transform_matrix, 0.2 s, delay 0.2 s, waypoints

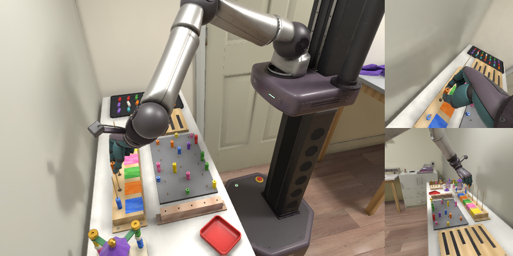R 680 166 128, 33 7 -94, 20 -98 0, 2, tips 15 33 125, 16 56 125, 6 45 64, -10 42 57, -22 41 52. Base. Camera 614 699 611, -23 -78 -59, -96 29 -1
matrix: 0.920 0.204 0.334 0.680 0.192 -0.979 0.070 0.166 0.341 0.000 -0.940 0.128; gripper: 0.002; thumb: 0.015 0.033 0.125; index: 0.016 0.056 0.125; middle: 0.006 0.045 0.064; ring: -0.010 0.042 0.057; little: -0.022 0.041 0.052
base: 0.000 0.000 0.000

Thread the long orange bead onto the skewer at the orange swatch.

matrix: 0.920 0.204 0.335 0.681 0.191 -0.979 0.070 0.165 0.342 -0.001 -0.940 0.055; gripper: 0.000; thumb: 0.016 0.041 0.122; index: 0.017 0.050 0.124; middle: 0.006 0.045 0.065; ring: -0.010 0.041 0.058; little: -0.021 0.041 0.052
